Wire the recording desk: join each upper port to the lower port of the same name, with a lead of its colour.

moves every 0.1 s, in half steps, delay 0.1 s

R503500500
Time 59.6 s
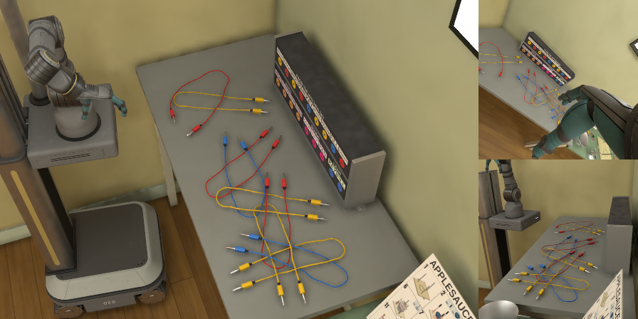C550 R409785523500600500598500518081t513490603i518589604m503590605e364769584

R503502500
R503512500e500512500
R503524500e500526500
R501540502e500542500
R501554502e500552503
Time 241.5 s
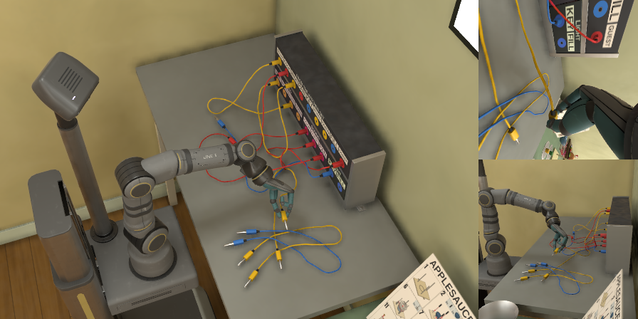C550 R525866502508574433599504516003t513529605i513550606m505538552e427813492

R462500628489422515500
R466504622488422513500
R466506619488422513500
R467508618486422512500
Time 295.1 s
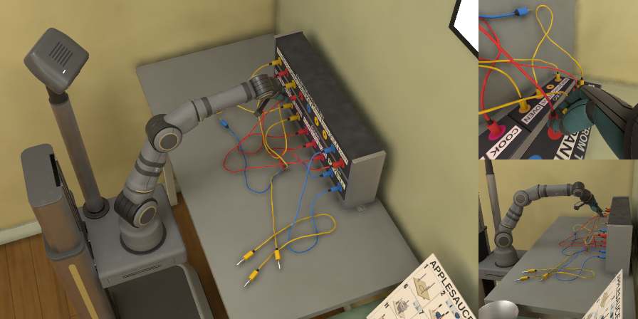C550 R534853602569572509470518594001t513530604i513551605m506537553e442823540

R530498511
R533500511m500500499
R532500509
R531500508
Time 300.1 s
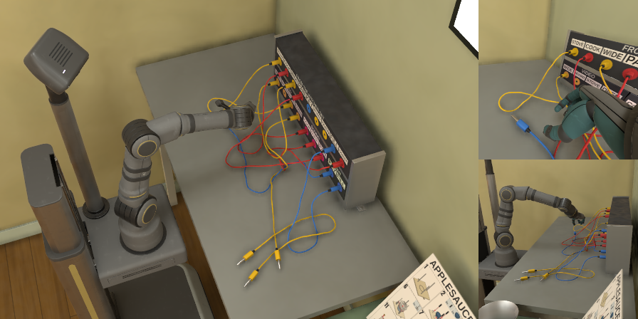C550 R493872601459582541572501570019t513518604i513561605m506537562e428815528

R485554495523524517500
R492538497513516509500
R497524497507508505500
hold
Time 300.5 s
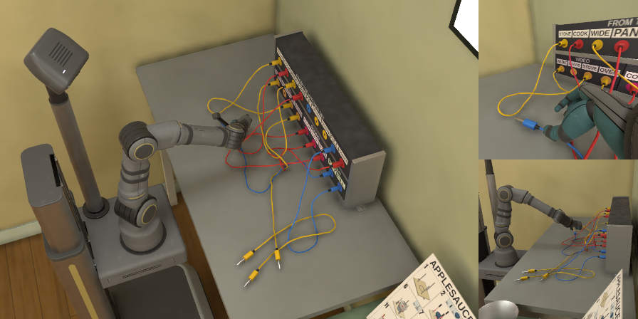C550 R490880601459572556581500559019t513518604i513561605m506537562e426815525

R502506499
hold
hold
hold
R495502507t500502500i500498500
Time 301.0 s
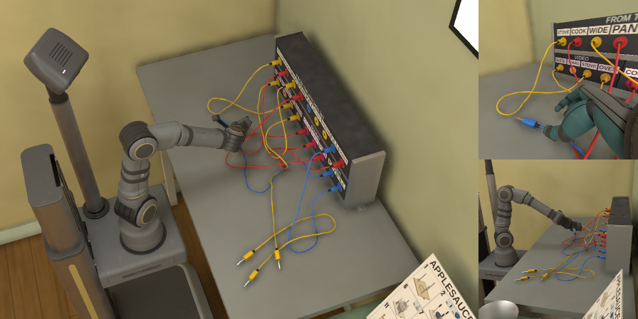C550 R490881601459571557581500559019t513518604i513561605m506537562e427815525

R487504516
R475510532t501507499i501493499m500500498
R465516546t500499500i499500500m499500500
R462526551t500504500i500496499
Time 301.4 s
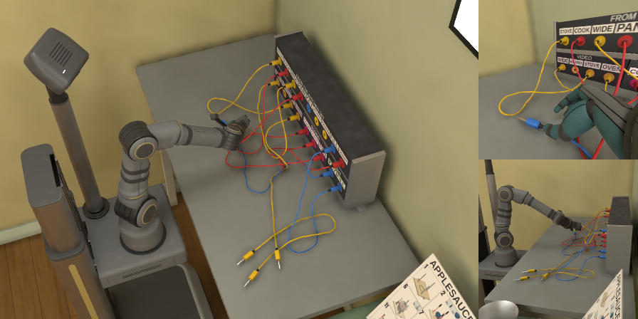C550 R488882603459571557581500559013t513521604i513557605m506537561e426815526

R465536549500500503500t499498501i499502501
R476542534t500503500i500497500
R487544519t500500501i500500501
R495536507500500500500t500504500i500495500
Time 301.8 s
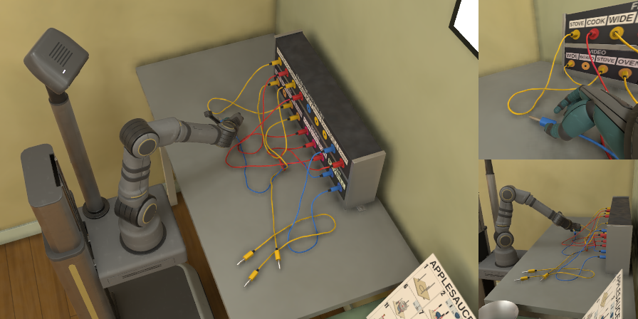C550 R482888610458571557581501559012t513522604i513557605m505537562e427815528

R498526501t500504500
Rt500505500i500494500
Rt500504500i500495500
R502502499t500504500i501495500
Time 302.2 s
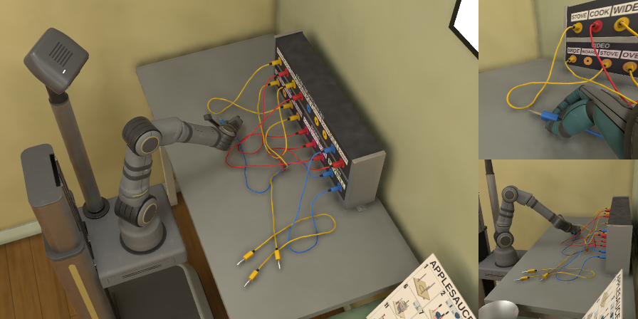C550 R482892611458571557581501559006t513526604i513552606m505537562e428816531

Rt500502500i500499500
Rt500504499i501494498
Rt500509497i501489496m501500498
Rt500513495i502486494m501500497
Rt500509497i501491497
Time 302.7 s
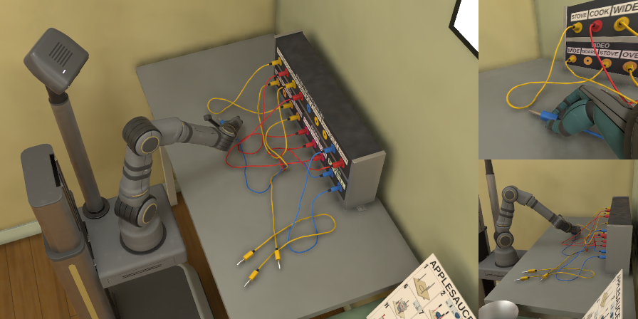C550 R482892611458571557581501559004t513527605i513549605m505537562e428816531

R502498499t500506498i501495498m500500497
R502488499i501495498
R502472499500502500500t500507498i501494498m500500497
R499446498500508503500
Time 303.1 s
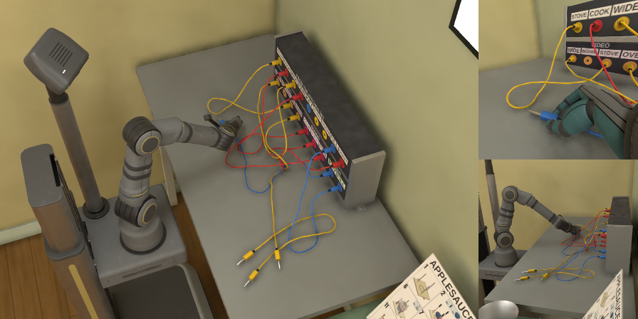C550 R482892611458571557581501559004t513527604i513549605m506537558e428816531

R497424497500516503500
R500414494497524505500m500500498
R505416490497528505500
R514424485495532507500
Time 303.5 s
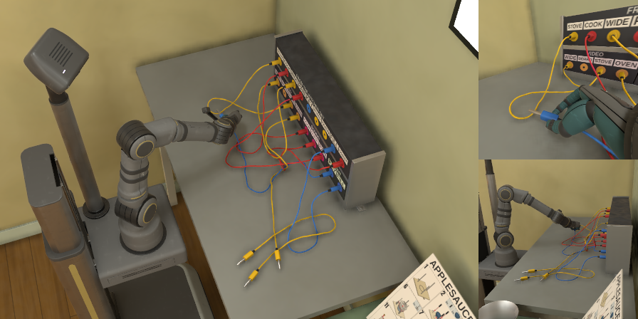C550 R482883611461571559584502554004t513527604i513550605m506537556e424814525

R520436483498534507500
R526444481498536507500
R528452481498536507500
R530454479498536507500
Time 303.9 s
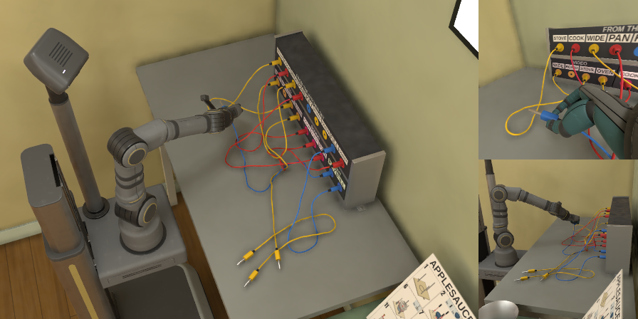C550 R484872609469571564592506539004t513527604i513550605m506537555e420813518

R531456478498536507500
R533460477498538510500
R536460477498540510500
R537460476498542510500
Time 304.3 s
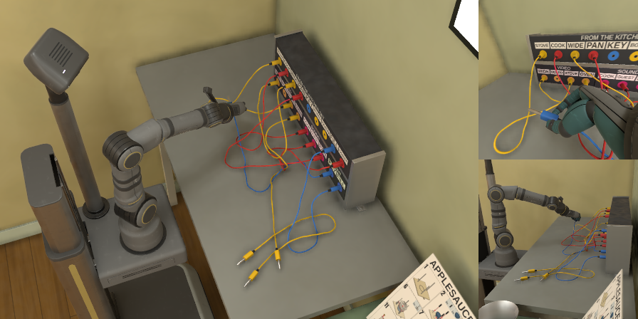C550 R489865606478570568597510521004t513527604i513550605m506537555e417813515

R540458473499544511500
R545458469501548510500
R548456467502554511500
R552458463503558513500
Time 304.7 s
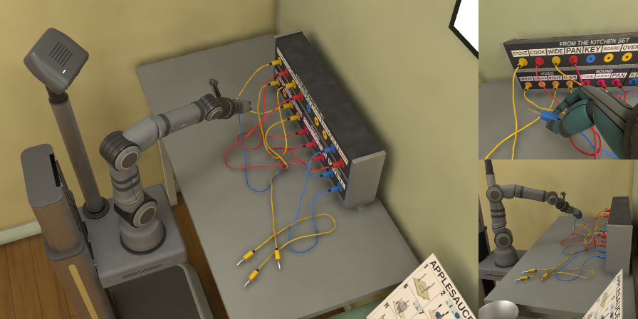C550 R495859602490570571599516499004t513527604i513550605m506537555e415813515

R557456462503564513500
R563458456505570515500
R567462455506576516500
R570466453509580516500m500500499
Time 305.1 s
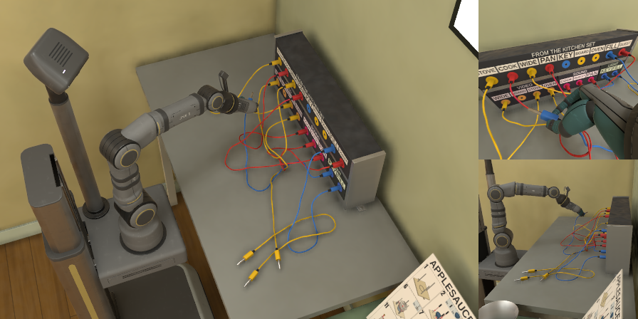C550 R503853597508569572592523469004t513527604i513550605m506537555e416813517

R573474453512582516500t501508498i501492498m500500498
R579482453513582515500t501510497i501490497
R582492458513582512500t502511496i502489496
R586504468513576509500t501513496i502487495
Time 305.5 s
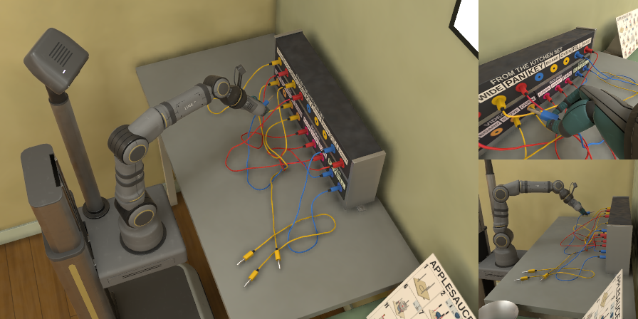C550 R515848589531567567569532436003t513527604i513549605m506537553e421814522

R584516481514568507500t502514495i503486494e569524559
R573524493511552504500t502515495i503485494
R559526502507536502500
R541522504504522502500
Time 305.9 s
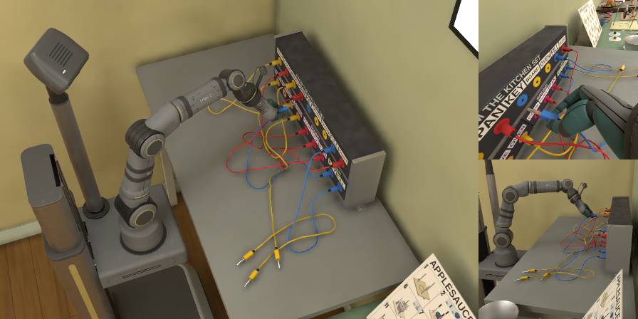C550 R528850585551565556540540418003t513528604i514549605m506537553e432817530

R530516504t502513496i501488496m500501500
R517512504501506502500t501508498i499493498
Rt501506498i499494498
R506504500
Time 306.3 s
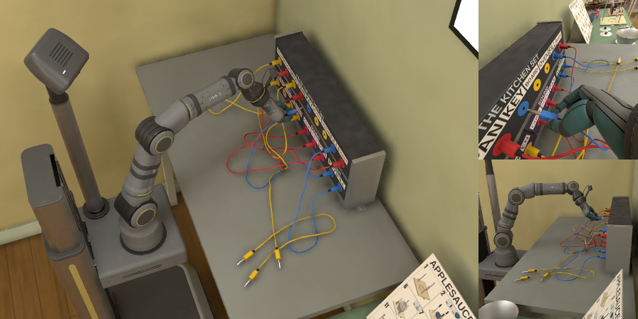C550 R533853586556565552531542415003t513528604i514550606m506538553e437819534

hold
hold
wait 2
R502498499500500503500
R504496499498498510500
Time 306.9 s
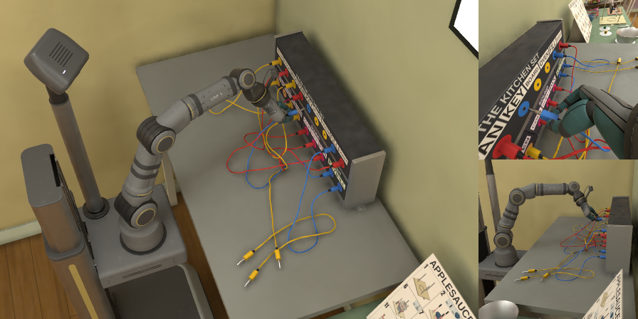C550 R534854586556565552531542415004t513527604i513550605m506538553e437820535

R507496499495496515500
R508494501493494519500
R510496502493494519500
R513496502
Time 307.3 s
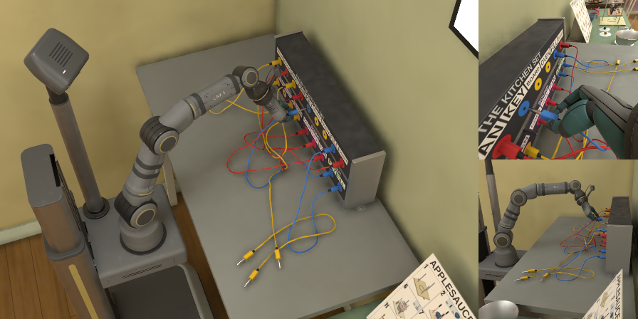C550 R535853586551569551529542414004t513527604i513550605m506538553e440821536

R513498502
R514500504
R514498504
R517500504
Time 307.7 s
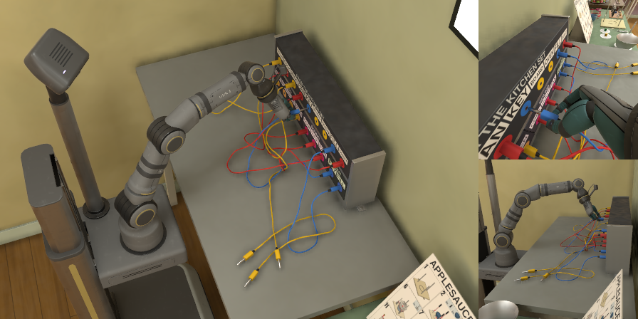C550 R536853586546573551528542414004t513527604i513550605m506538553e444824538

R517498504
R517500504
R514500504
hold
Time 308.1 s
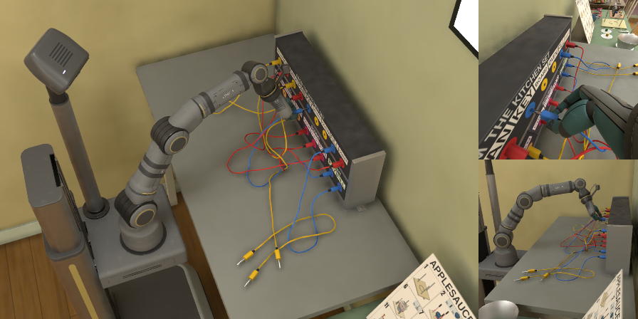C550 R538853587546573551528542414004t513527604i513550605m506538553e446825540

hold
hold
hold
R507498499t501510497i502489496m500499501
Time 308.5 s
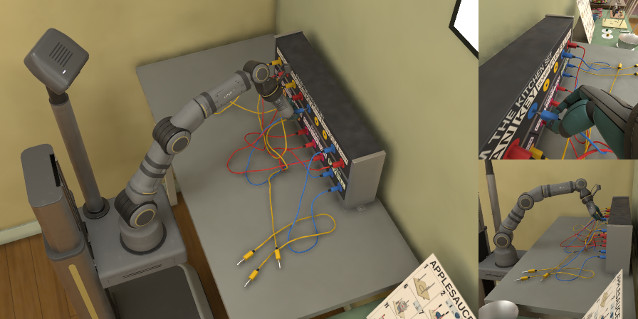C550 R539853588546573551528542414004t513527604i513550605m506538553e447826540

R515498503t501512496i502487495
R525500507
R532500509t501514496i502486495m500500499
R535502512t502516495i503483493
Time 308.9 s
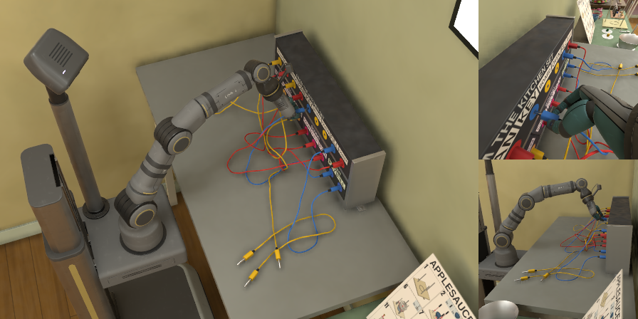C550 R541853588546573551528542414003t512528604i513549605m506537554e448828541

R533500511t503519493i504480491
R532502512t505521491i505477489
R528502511t505524489i505475487
R521502506t506526488i506473485
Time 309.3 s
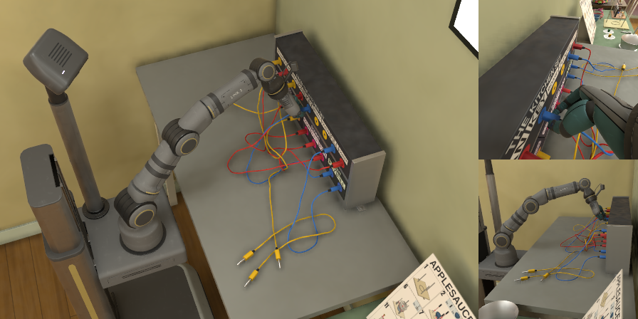C550 R545853589546573551528542414002t510529604i513549605m506537553e454833544

hold
hold
hold
hold
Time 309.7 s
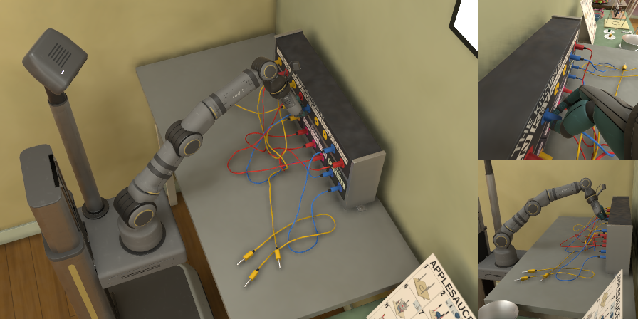C550 R545852590546573551528542414001t508529603i513549605m506537553e455835545

R500504500
R489504496
R488504495
R490502495
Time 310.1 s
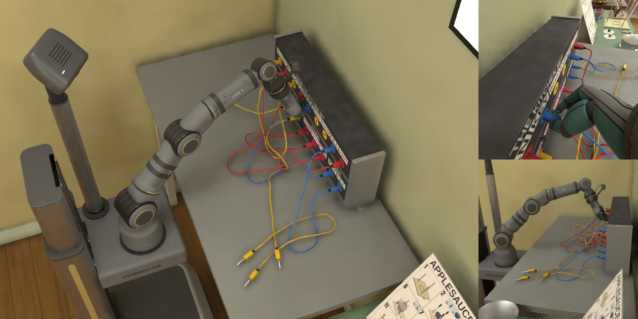C550 R545853589546573551528542414002t510529603i513549605m506537553e454834545

Rt505523490i505476488
Rt504525488i505475487
Rt503527487i505474486
hold
R499498498500500500500
hold
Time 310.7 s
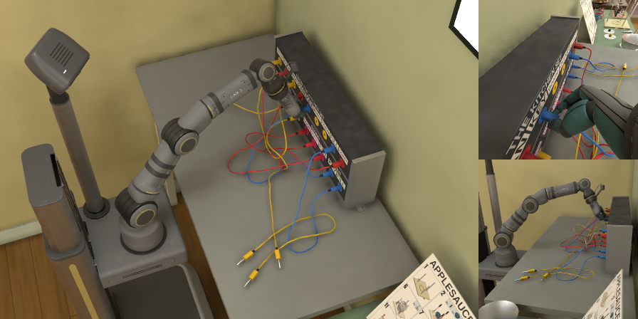C550 R544853589546573551528542414002t511529604i514549605m506537553e452831543

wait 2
Rt503523490i504477488
Rt501510497i501490496
Rt500499500i500501500
Rt500499500
Rt500499500i500501500
Rt500498500i500502500
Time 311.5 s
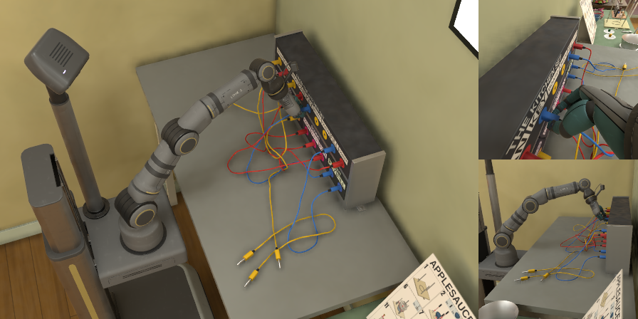C550 R544853589546572551529542414005t511527604i514551605m506537553e452831543

Rt500496500i500504500m500500501
Rt501491500i500510500m500499505
Rt501493500i499508500
Rt502495500m500500505
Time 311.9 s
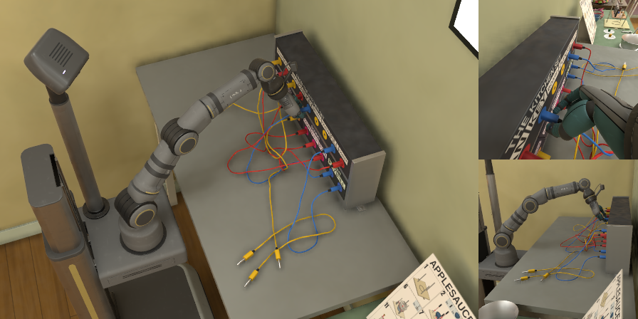C550 R544853589546573551529542414013t511521604i514557605m506537555e452831543

Rm499500505
Rm499500505
hold
R490494495
